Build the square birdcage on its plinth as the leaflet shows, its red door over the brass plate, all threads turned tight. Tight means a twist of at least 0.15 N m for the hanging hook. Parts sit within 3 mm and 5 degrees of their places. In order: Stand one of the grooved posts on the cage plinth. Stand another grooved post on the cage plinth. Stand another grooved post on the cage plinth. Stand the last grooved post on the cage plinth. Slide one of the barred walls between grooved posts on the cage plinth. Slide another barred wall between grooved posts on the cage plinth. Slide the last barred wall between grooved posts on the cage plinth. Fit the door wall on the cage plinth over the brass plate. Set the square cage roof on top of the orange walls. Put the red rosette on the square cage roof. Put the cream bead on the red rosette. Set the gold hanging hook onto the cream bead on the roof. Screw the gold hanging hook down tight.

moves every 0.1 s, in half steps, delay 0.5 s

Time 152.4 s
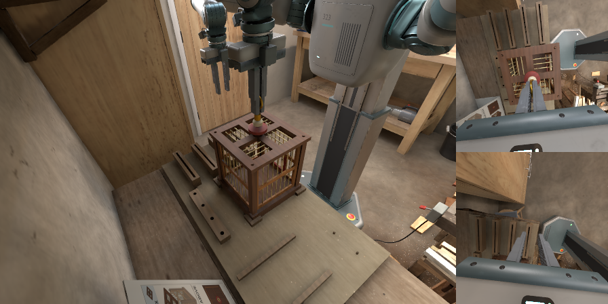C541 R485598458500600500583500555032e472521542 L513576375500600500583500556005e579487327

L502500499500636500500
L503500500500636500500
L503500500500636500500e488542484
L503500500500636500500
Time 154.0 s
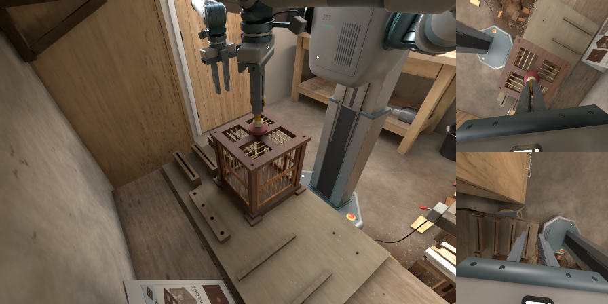C541 R485598458500600500583500555032e472521542 L513576375500600500445500417005e575509318

L504500499500636500500
L504500499500636500500
L503500500500634500500e492530496
L502500499500634500500
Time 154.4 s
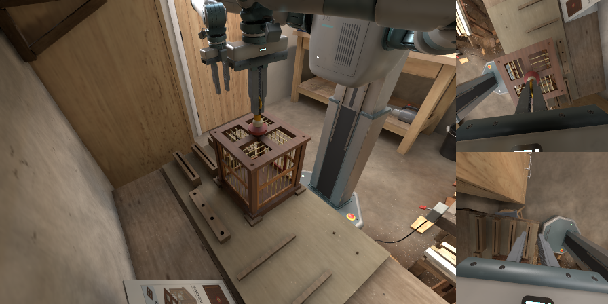C541 R485598458500600500583500555032e472522542 L513576375500600500402500481005e574514317

L503500500500636500500e493526498
L503500500500636500500
L503500500500634500500
L503500500500622500500e493520500
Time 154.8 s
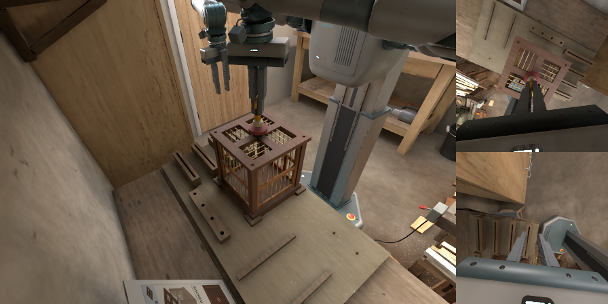C541 R485598458500600500583500555032e472521542 L513576375500600500418500557005e573518316

L503500500500604500500
L503500500500568500500
L503500500500536500500
hold
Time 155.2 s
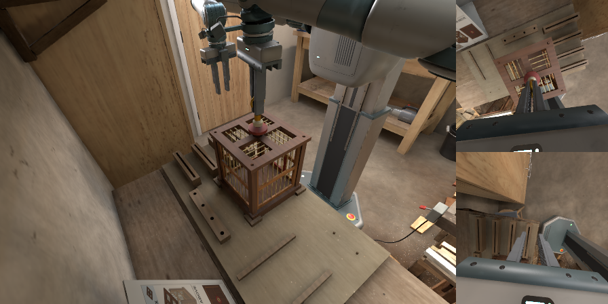C541 R485598458500600500583500555032e472521542 L513576375500600500473500596005e572521316

hold
hold
L503500500500500500540
L503500500500500500540
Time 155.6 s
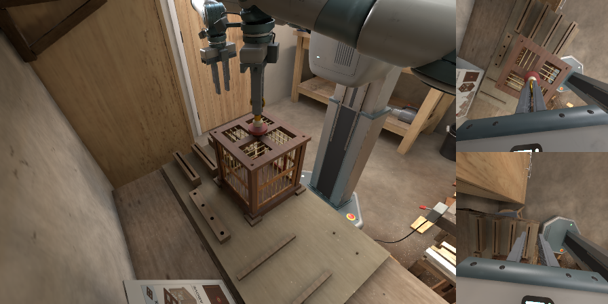C541 R485598458500600500583500555032e472521542 L513576375500600500535500594005e571524316

L503500500500500500540
L503498500500500500516
hold
hold
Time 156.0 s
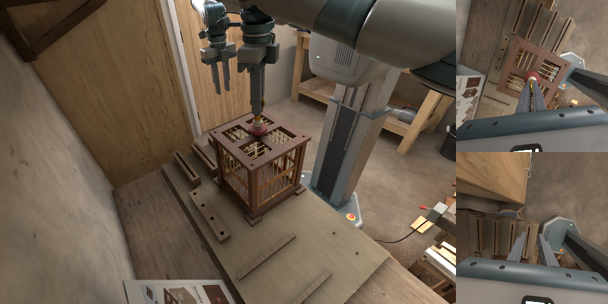C541 R485598458500600500583500555032e472521542 L513576375500600500540500592007e571525316

L503498500500494500500
L503498500500468500500
L503498500500436500500
L503498500500404500500e506486498
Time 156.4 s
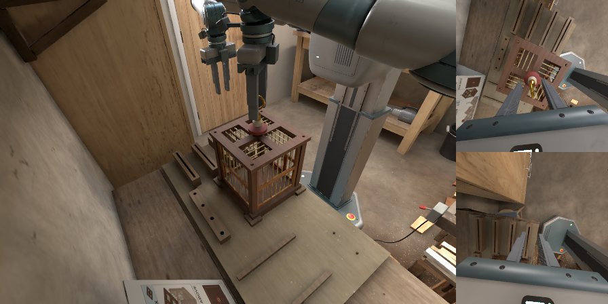C541 R485598458500600500583500555032e472521542 L513576375500600500540500591054e571525316

L503498500500382500500
L503498500500370500500
L504498499500366500500e507480500
L502498499498366501500
L502498499498366501500e507472502
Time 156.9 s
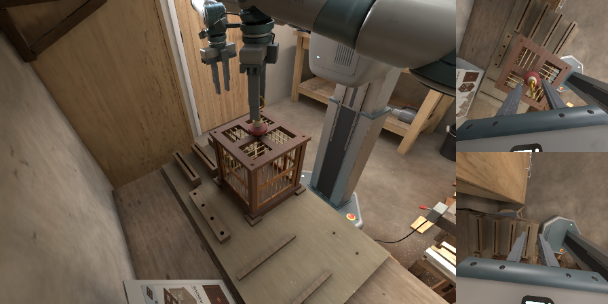C541 R485598458500600500583500555032e472521542 L513576375500600500526500597054e571524316

L503498500500364500500
L503498500500364500500
L503498500500364500500e505476504
L503500500500366500500
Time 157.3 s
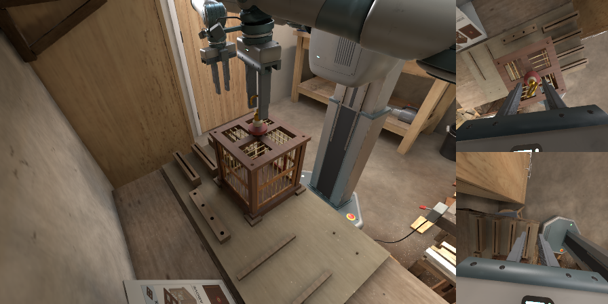C541 R485598458500600500583500555032e472521542 L513576375501600500447500585054e572520316

L503498500500366500500
L503498500500364500500e506474505
L503498500500364500500
L503498500500364500500
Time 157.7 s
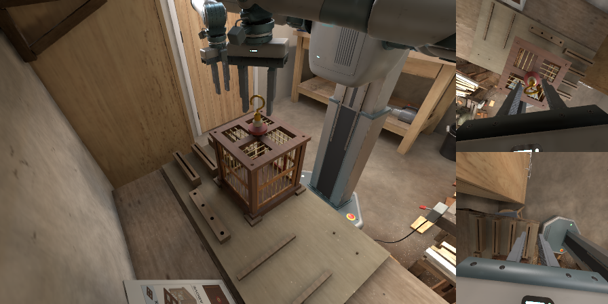C541 R485598458500600500583500555032e472521542 L513576375500600500402500522054e573515317

L503498500500366500500e506470508
L503498500500366500500
L503498500500364500500
L503498500500364500500e504470509
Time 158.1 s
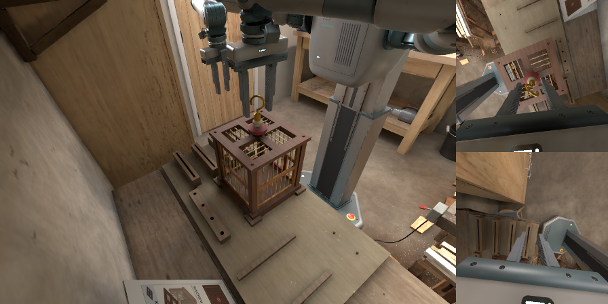C541 R485598458500600500583500555032e472521542 L513576375500600500411500454054e574512317

L503498500500364500500
L503498500500366500500
L503498500500366500500e505468514
L503498500500364500500
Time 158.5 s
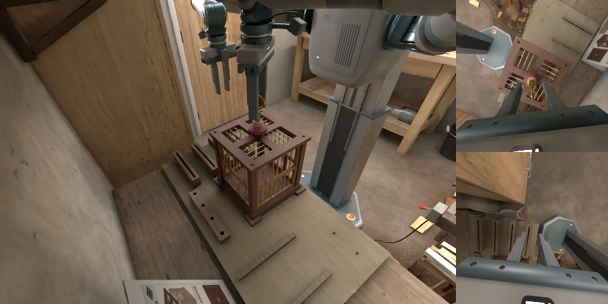C541 R485598458500600500583500555032e472522542 L513576375500600500470500405054e576506319

L504498499500364500500
L503498500498364501500e505464516
L504498499500366500500
L503498500500368500500e504460522
